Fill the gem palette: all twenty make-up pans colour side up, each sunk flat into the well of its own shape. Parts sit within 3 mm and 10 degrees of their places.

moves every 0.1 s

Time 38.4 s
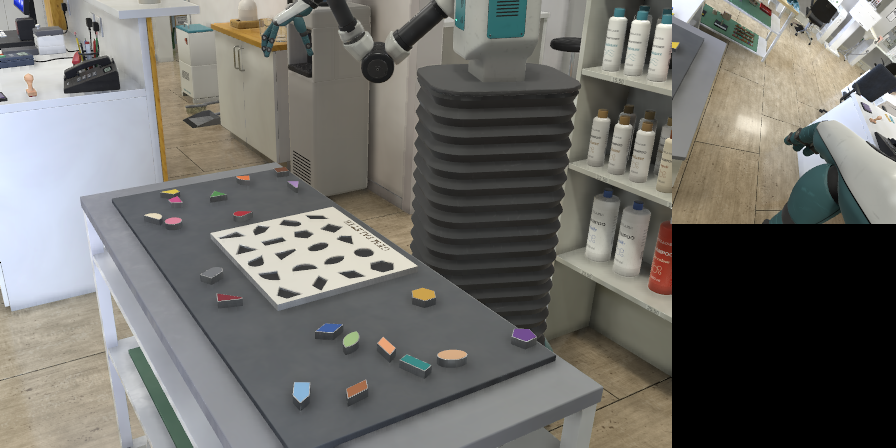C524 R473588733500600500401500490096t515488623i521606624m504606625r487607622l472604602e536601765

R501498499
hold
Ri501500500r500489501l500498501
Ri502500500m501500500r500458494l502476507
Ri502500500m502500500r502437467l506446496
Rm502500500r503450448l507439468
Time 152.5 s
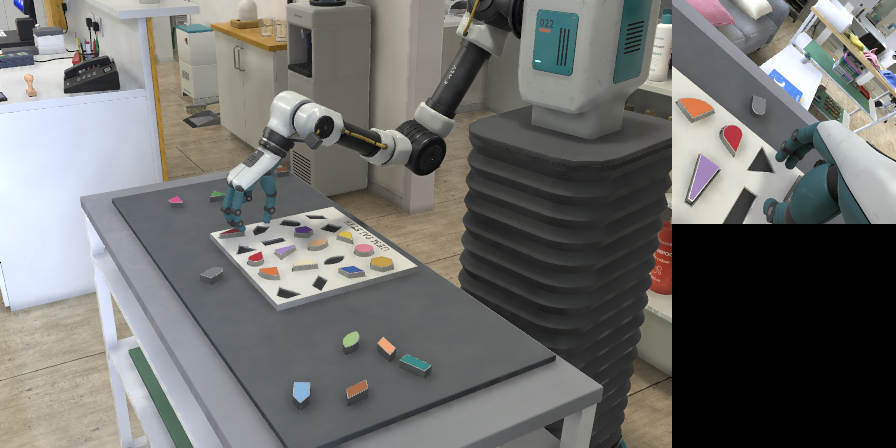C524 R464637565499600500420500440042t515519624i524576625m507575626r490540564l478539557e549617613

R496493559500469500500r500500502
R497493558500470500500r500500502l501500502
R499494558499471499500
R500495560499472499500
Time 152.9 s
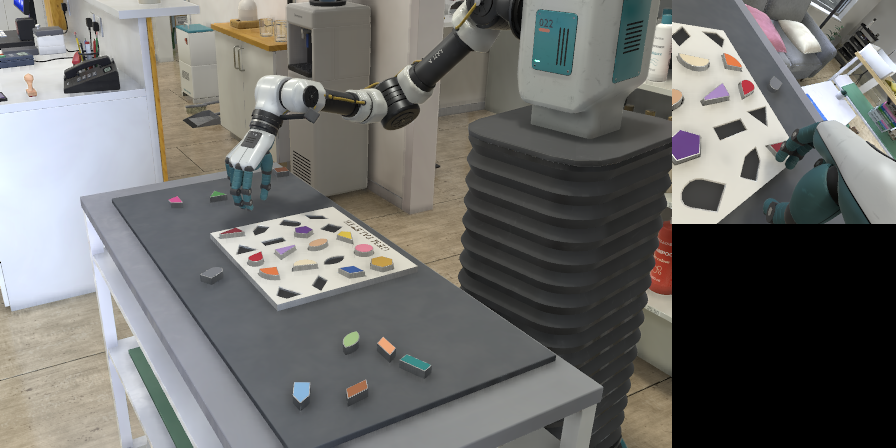C524 R463635589500600500452500412042t515518624i524576625m507575626r490540566l479539559e539602651

R501496562499474499500l500500501
R502497564500474499500
R503498567500475500500
R504499569500476500500
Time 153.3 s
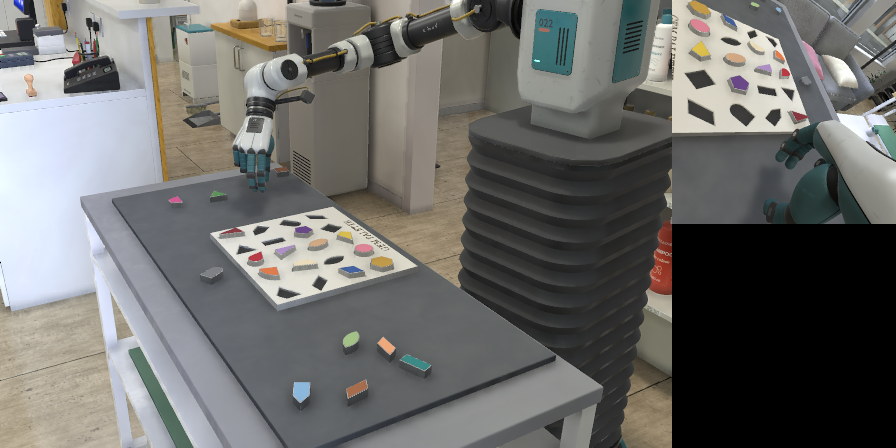C524 R465635614500600500486500401042t515518624i524576625m507575626r490540566l479539559e534573674

R505500570500478500500
R507500571499479500500
R508500573499480500500
R509499573500481500500
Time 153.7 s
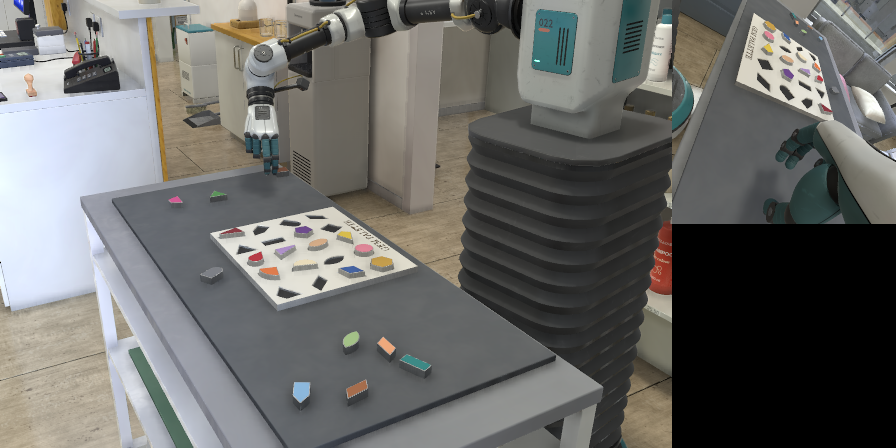C524 R467636642499600499516499401042t515518624i524576625m507575626r490540566l479539559e532555678

R510501567501483499500
R510502560501486499500
R510505546501490499500
R509507532501493499500
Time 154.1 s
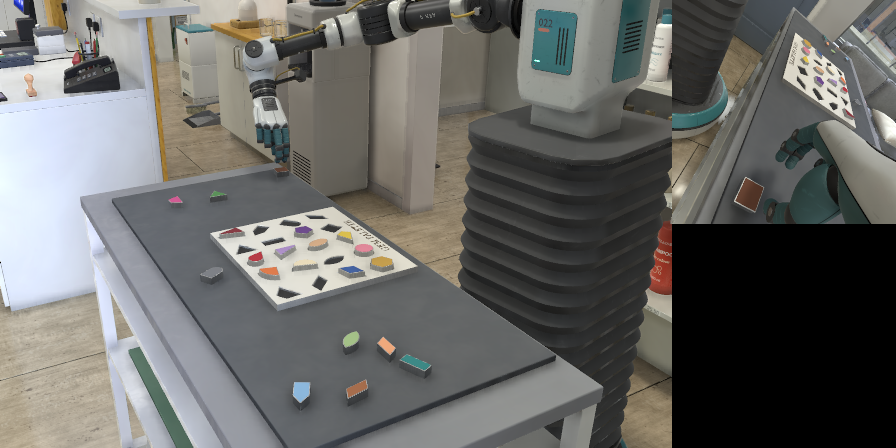C524 R469637664499600499533499406042t515518624i524576625m507575626r490540566l479539559e532560677

R507509518501496499500
R504510507
R503506501
R503502499
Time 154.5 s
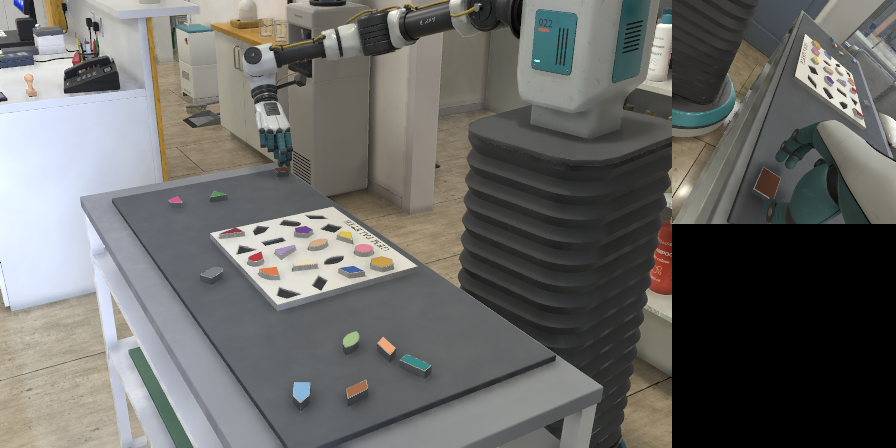C524 R470641667500600499536499407042t515518624i524576625m507575626r490540566l479539559e532566675

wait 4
R502498498
hold
R503498497
hold
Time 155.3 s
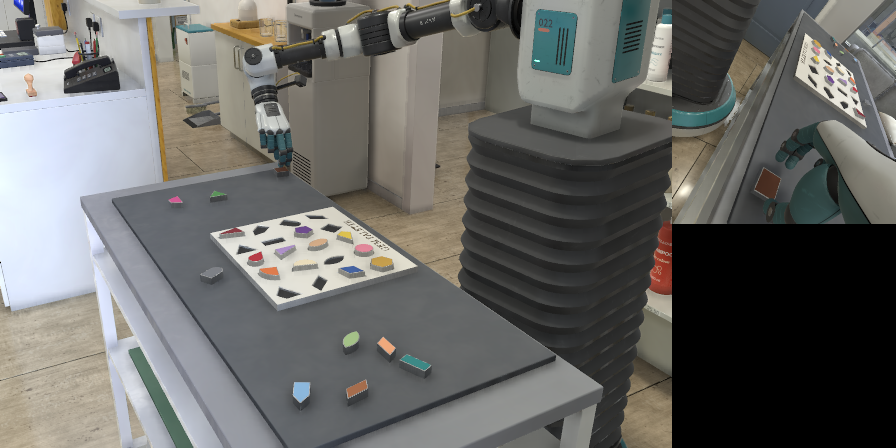C524 R471641667500600500535500407042t515518624i524576625m507575626r490540566l479539559e532566675

hold
hold
R502502499
R502508499500499501500
R503512499
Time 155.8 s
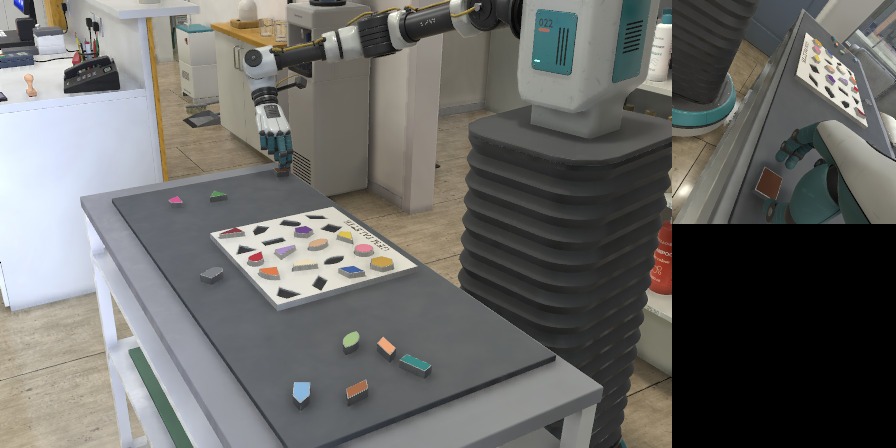C524 R470643667500600499536500407042t515518624i524576625m507575626r490540566l479539559e532568674

R503512499t500505500i500495500m500494500
R503508499
R502504499i500495500m500494500
R502501499t500504500i500495500m500495500
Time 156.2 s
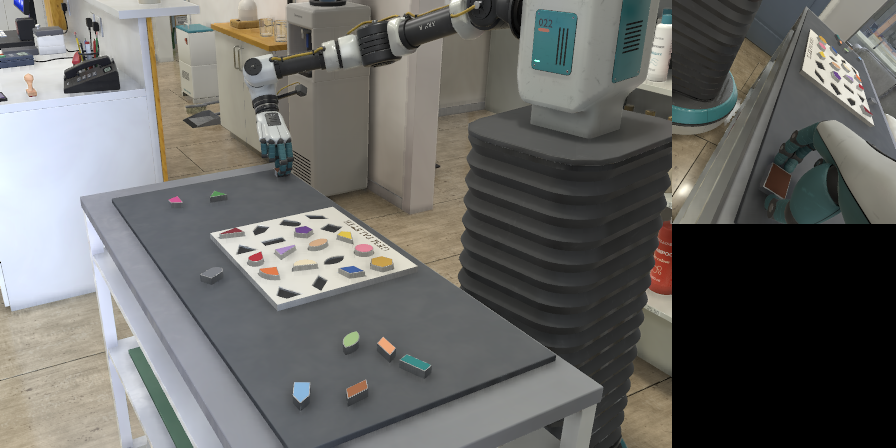C524 R471648667500600499536500407032t515523624i524571625m507570626r490540566l479539559e531572672

Ri500495500
Rt500501500
Rt500504499i499498499m500497498r500500499
Rt501510498i499497499m499495498r500500497l500500498
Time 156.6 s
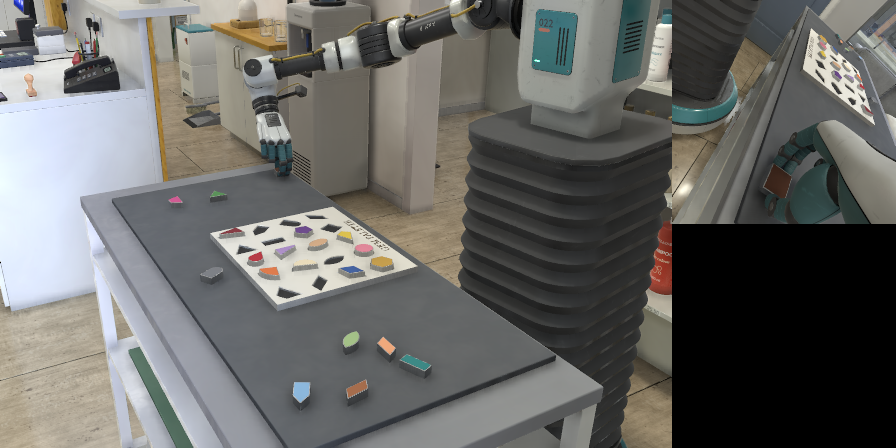C524 R471648667500600500536500407028t515524624i524567625m507567625r490540566l479539559e531573671

Rt501515496i499495498m499494497l501500497
Rt501514497r500500497
R502496499i500493499m500493498r500500497l501501498
R502492499r500500497l500500498
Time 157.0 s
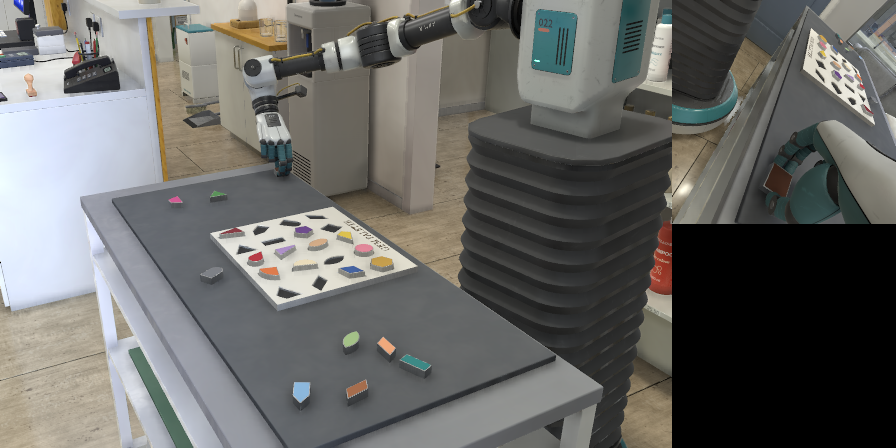C524 R470648667500600499536500407026t515525624i524567625m506567625r490540562l479540556e531573671

R503487499r500500497l500500498
R503483498r500500497l500500498
R502482495
R502483489500501500500i499494498r500501498l500501498
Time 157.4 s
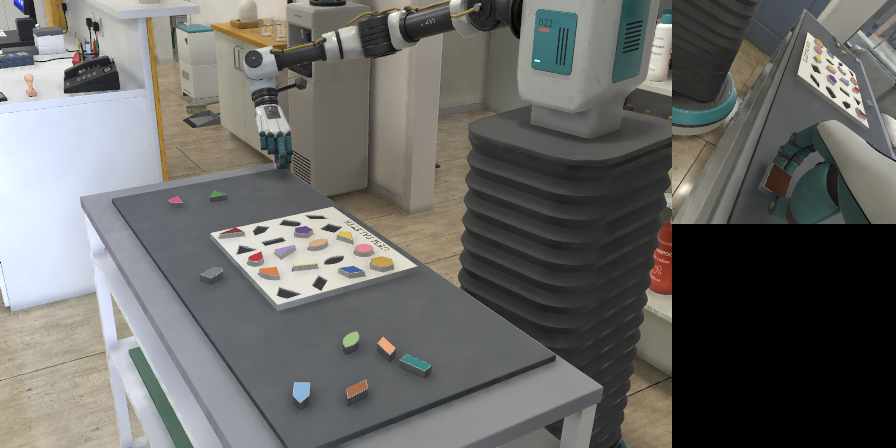C524 R470642666500600500536500407026t515525624i524567626m506566625r490540559l479540554e532568675

R501485479500502500500
R501487467500503500500
R501490454500504500500r499501499l500501498
R503492443500505500500
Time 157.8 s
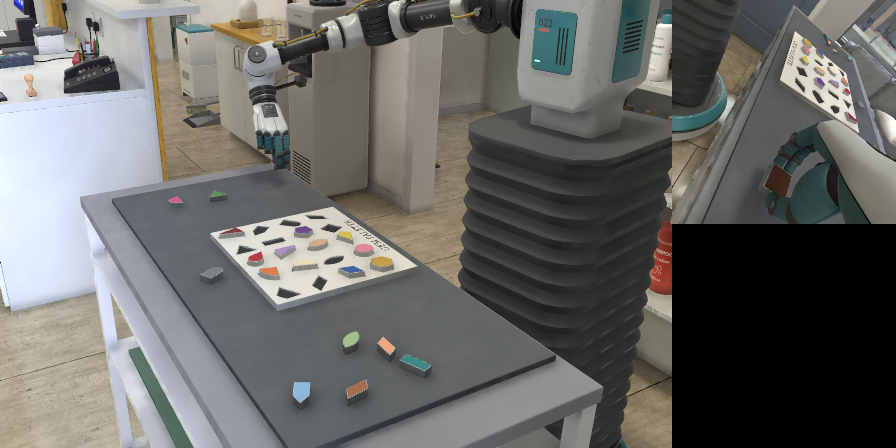C524 R470638652500600500532500405026t515525624i524567625m506566625r490541557l478541551e532560678

R504492436500507500500
R506492434500509500500t501514497r500501499
R509493434499511500500
R513493434499513500500
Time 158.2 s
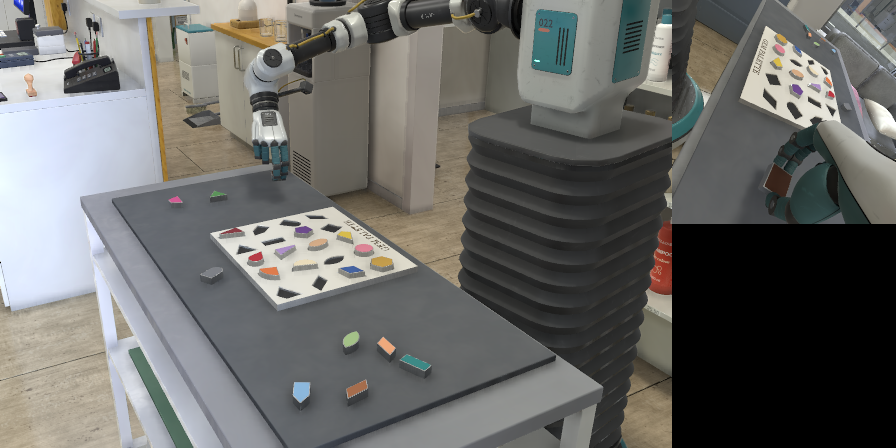C524 R472636626501600500520500402026t515525624i524567625m506566625r490542556l478542551e532559678

R518494436499515501500
R522495438500517501500
R525497443500519501500
R527498447499520500500
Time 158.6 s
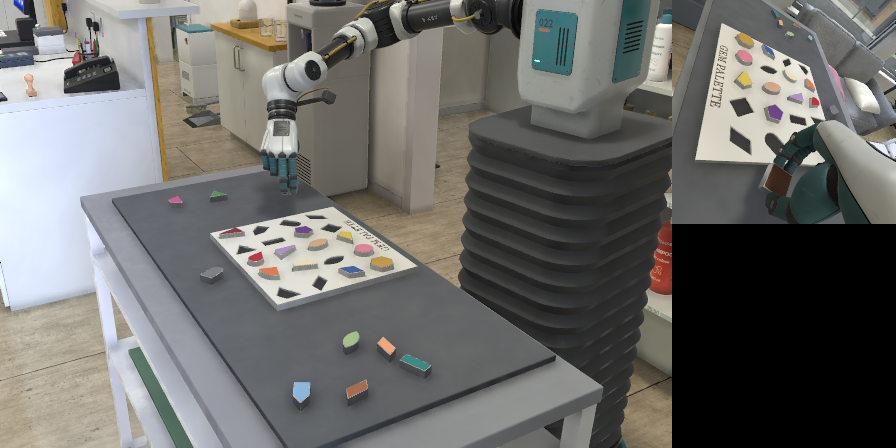C524 R481635602500600501496501400026t515525624i524567625m506566625r490542556l478542551e534561679

R530499452499521500500
R533499458499521500500
R533499464499521501500
R531500470500520501500
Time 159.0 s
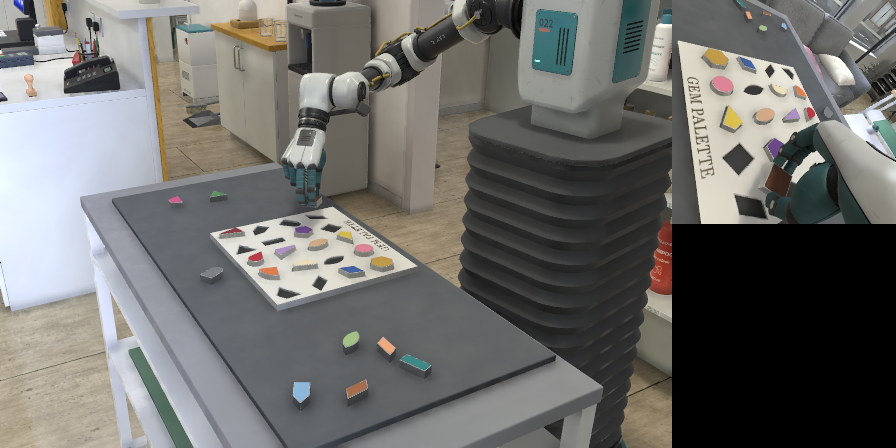C524 R494635586500600500468500405026t515525624i524567625m506566625r490542556l478542551e544584676

R527502474500518501500
R521504479500514500500
R516507485500510500500
R508508492501505500500
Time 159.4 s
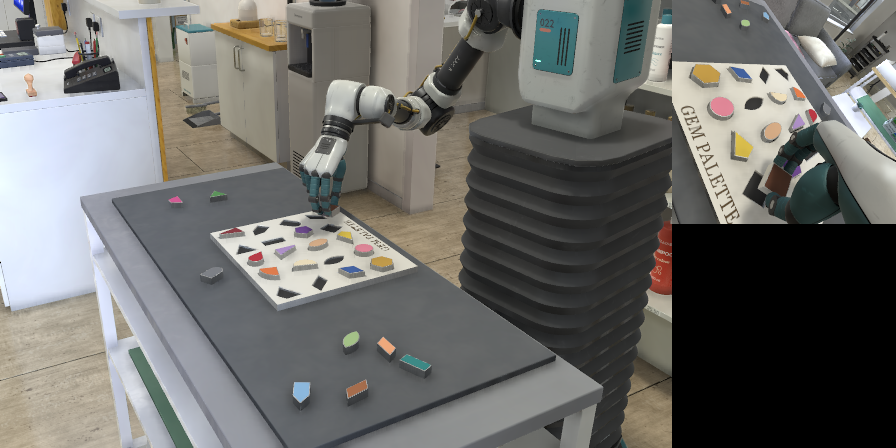C524 R502637579500600499452500412026t515525624i524567625m506566625r490542556l478542551e561609661

R503510497
R500507499
hold
R501499499
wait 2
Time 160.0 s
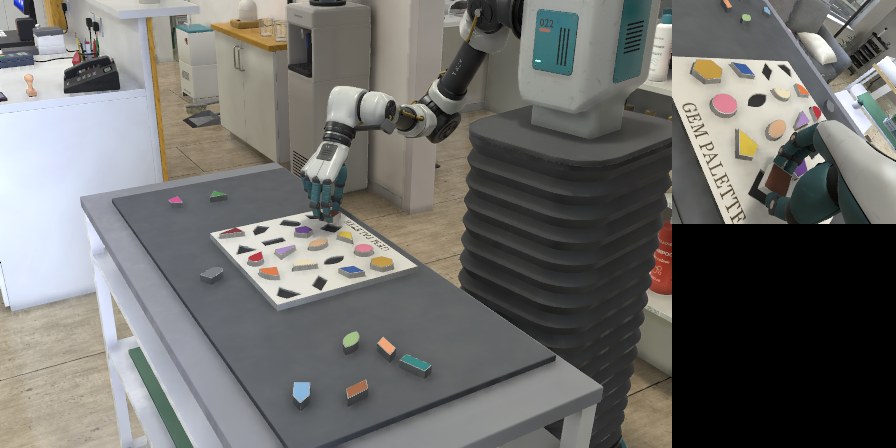C524 R502640579500600500451500413026t515525624i524567625m506566625r490542556l478542551e564612657

hold
hold
R499500499
hold
R499499499
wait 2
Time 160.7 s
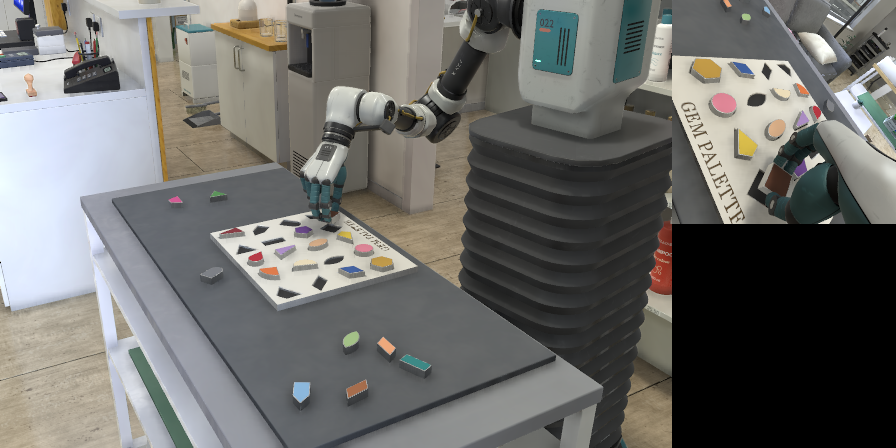C524 R501640579500600500451500413026t515525624i524567625m506566625r490542556l478542551e564612657

R502501500
R503504501
R503508501
R502511500
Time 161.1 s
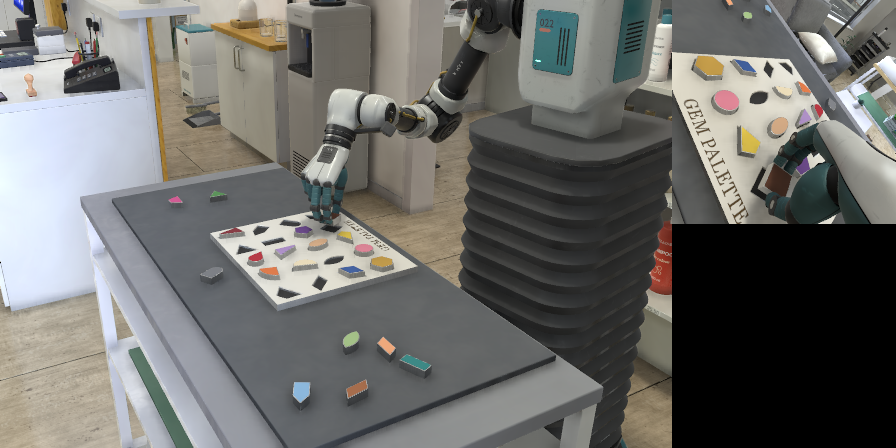C524 R502642580500600500451500413026t515525624i524567625m506566625r490542556l478542551e565612658

R501509499
R500506499
R500503499
R500502499
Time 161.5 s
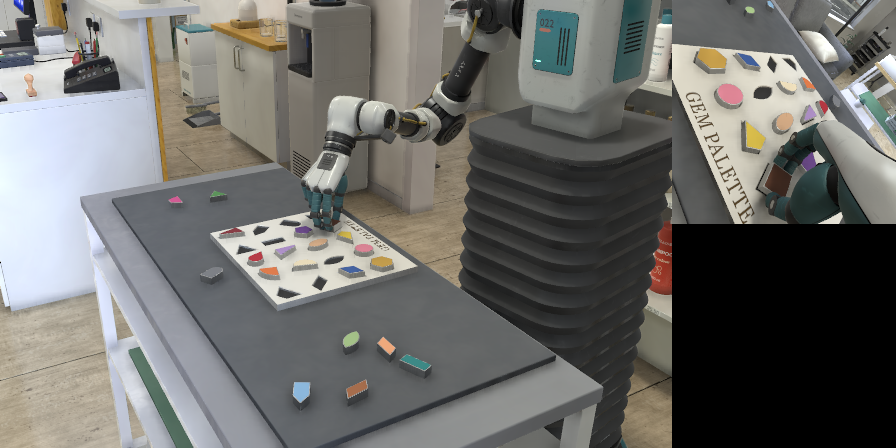C524 R502645580500600500451500413026t515525624i524567625m506566625r490542556l478542551e567614656

Rt500514497r500501499
hold
hold
Rt500507498i499497499m500497499
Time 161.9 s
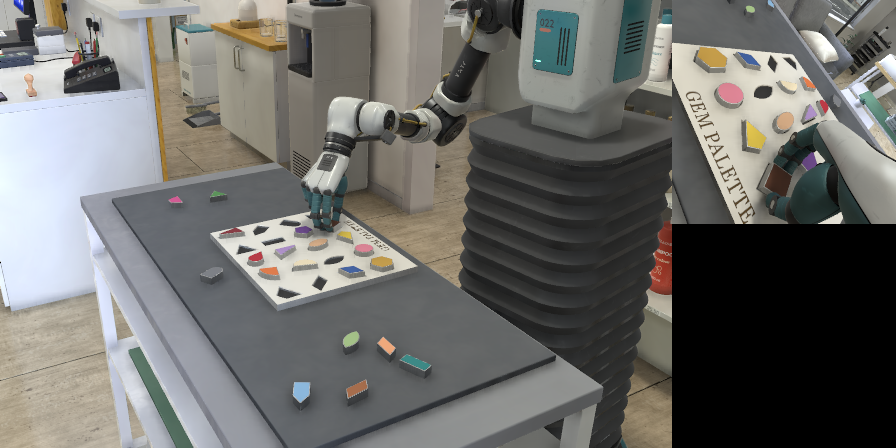C524 R502646580500600500451500413026t515525624i524567625m506566625r490543556l478542551e567614656

R501498499t501500500i500500501m500499500r500499500
R501497499t500498500i500502500m500502500
R501495499t500496500i500504500m500504500
R501491499m500504500
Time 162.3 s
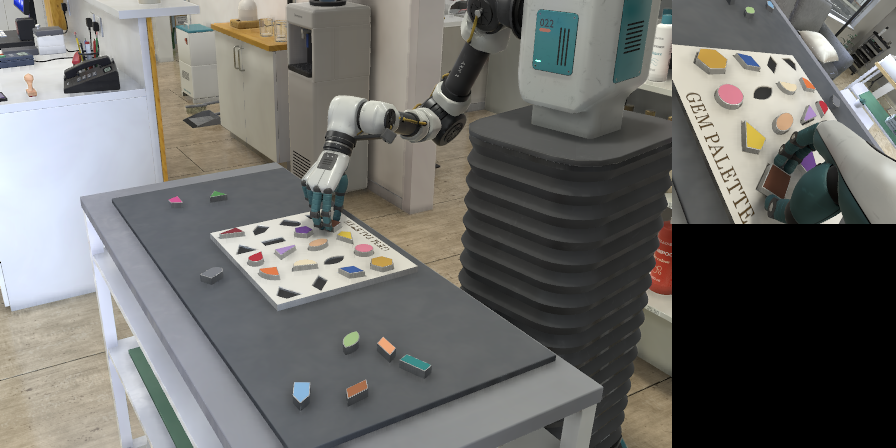C524 R502645580500600500451500413033t515522624i524570625m506570625r490542556l478542551e567614656

R500487500i500503500m500504500r500500501l500500501
R495485503r500498503l501497503
R488485507i500502500m500502500r500499506l500499504
R478488514500501500500r500499504l501498504
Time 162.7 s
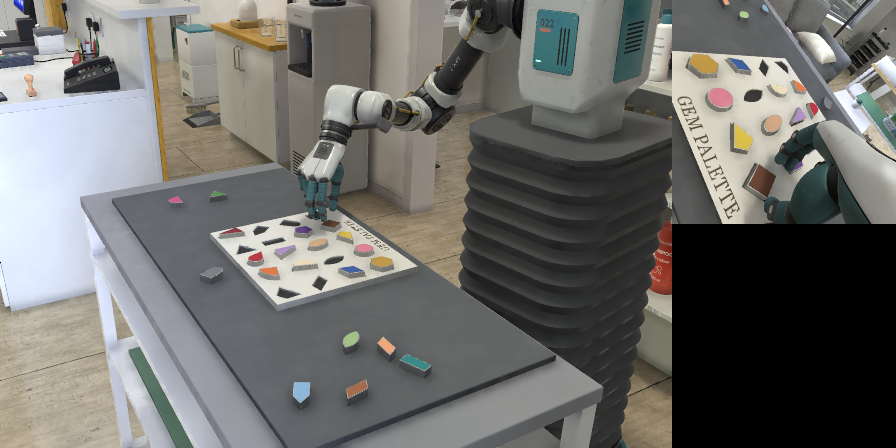C524 R499639582500600500451500413037t515520624i524573625m506573626r490541560l478540554e561608662

R468491521500502500500l500500505
R458493529500502500500r500500502
R450494534500502500500l500500503
R445494537500503500500r500500502
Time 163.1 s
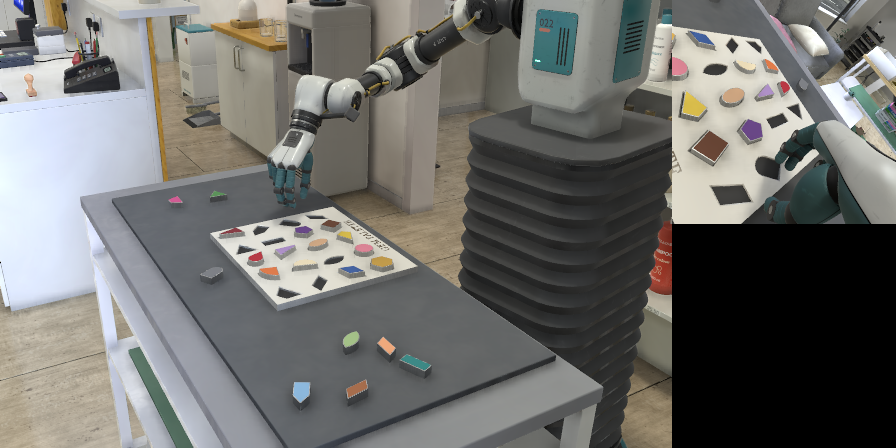C524 R481637594501600500449501414038t515520624i524573625m506573626r490541563l478539558e546586676

R445494537500503501500r500500502l501500501
R445494537500503501500r500500502
R445496537500503501500r500500502
R444498538500503501500l500500501
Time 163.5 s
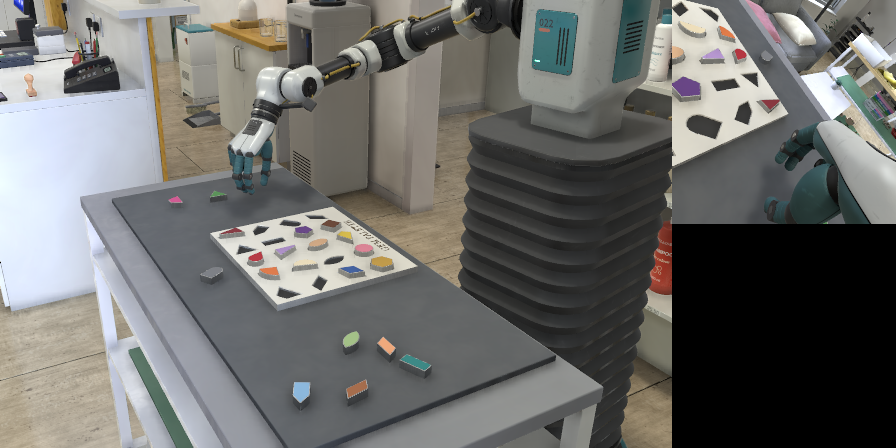C524 R458636610500600500445500416038t515520624i524573625m506573626r490541565l479539559e537575676

R446501537500503501500
R453502533500503500500r500500501
R460504528
R471505520501501500500
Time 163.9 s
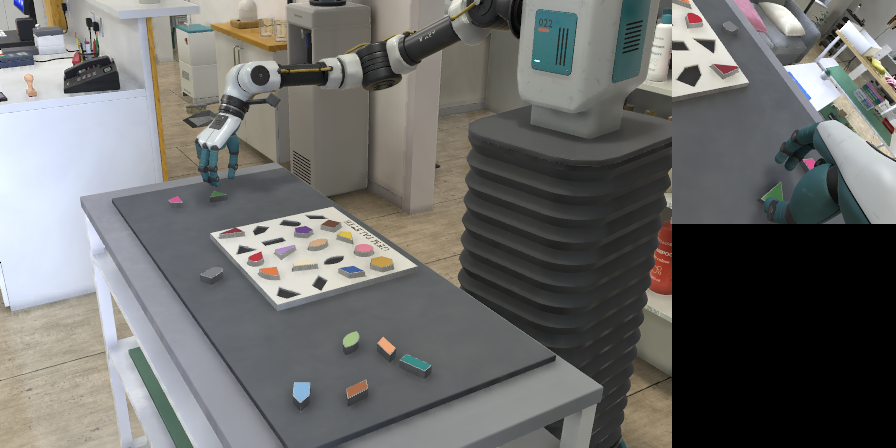C524 R440637623500600499442499418038t515520624i524573625m506573626r490541566l479539560e531583664

R482507512
R492508506
R498508502501501501500
R502505500
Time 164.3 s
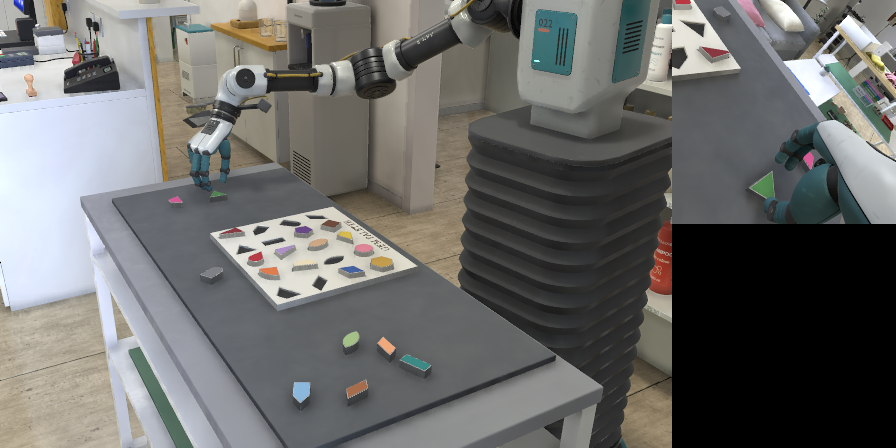C524 R436641625500600500442500419038t515520624i524573625m506573626r490541566l479539560e527586656

hold
hold
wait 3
R502497501
hold
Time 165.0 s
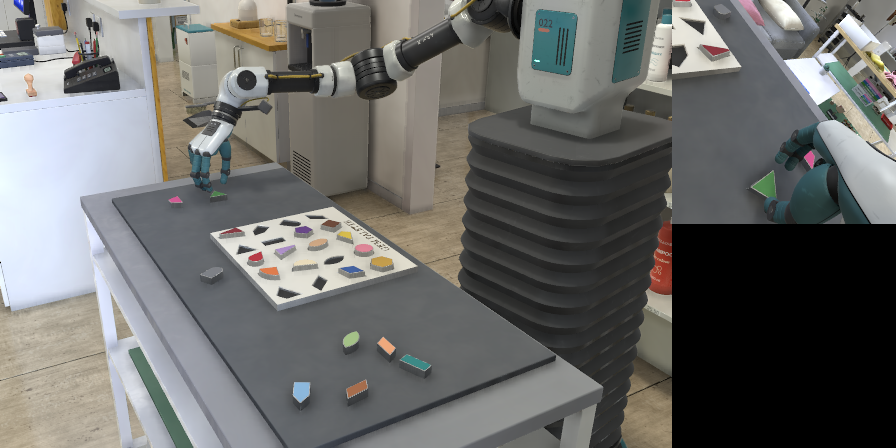C524 R436641625500600500442500419038t515520624i524573625m506573626r490541566l479539560e528586657

hold
hold
R502503499
R503508499
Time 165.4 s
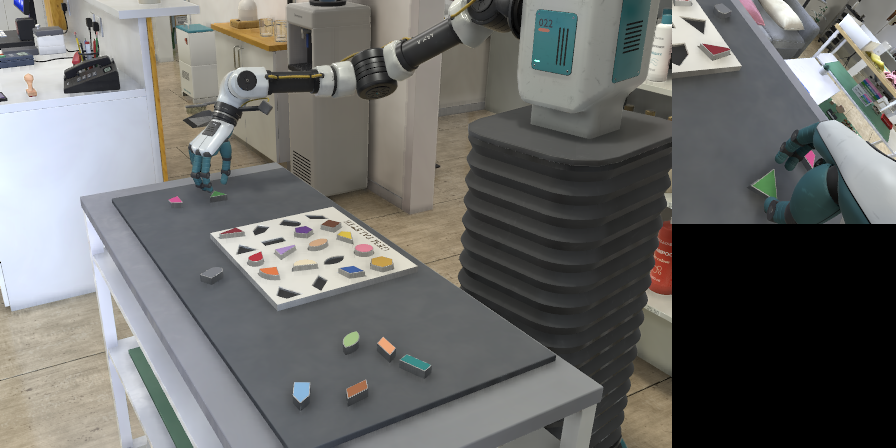C524 R436642626500600500442500419038t515520624i524573625m506573626r490541566l479539560e528586657

R503512499
R502513499t500505500i500495500m500494500
R501509499
R501504499i500495500m500494500
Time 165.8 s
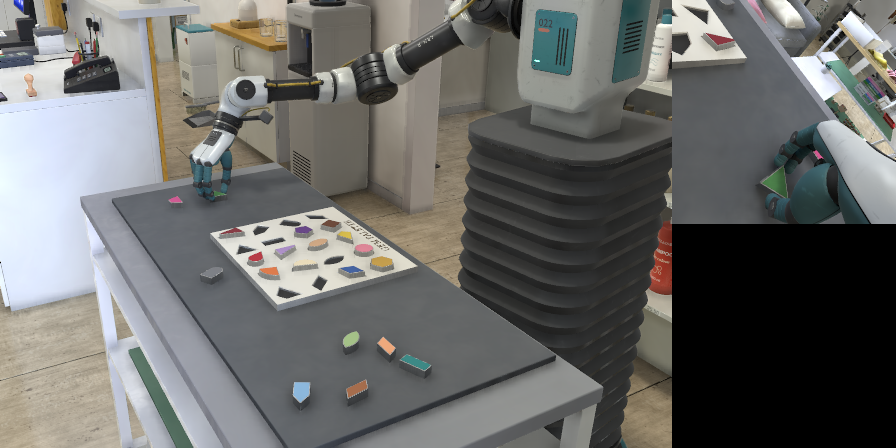C524 R436647625500600500442500419029t515524624i524569625m506568626r490541566l479539560e528589654

Rt500504500i500495500m500495500
R502500500t500504500i500495500
hold
Rt500504499i500498499m500497499l500500499
Rt501509498i499496499m500495498r500500497l500500497
